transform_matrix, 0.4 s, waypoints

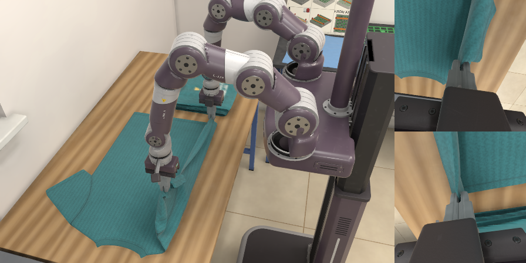R 406 -258 64, 0 0 -100, 100 -1 0, 4. L 431 246 155, 0 0 -100, -100 1 0, 3. Base. Camera 64 1013 1090, 24 -73 -65, -96 -27 -4
right matrix: 0.013 1.000 0.004 0.406 1.000 -0.013 -0.001 -0.258 -0.001 0.004 -1.000 0.064; gripper: 0.004
left matrix: -0.008 -1.000 0.002 0.431 -1.000 0.008 0.001 0.246 -0.001 -0.002 -1.000 0.155; gripper: 0.003
base: 0.000 0.000 0.000

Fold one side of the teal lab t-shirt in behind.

right matrix: 0.013 1.000 0.003 0.392 1.000 -0.013 -0.001 -0.257 -0.001 0.003 -1.000 0.064
left matrix: -0.009 -1.000 0.002 0.416 -1.000 0.009 0.001 0.248 -0.001 -0.002 -1.000 0.155; gripper: 0.004
base: 0.013 -0.001 0.000
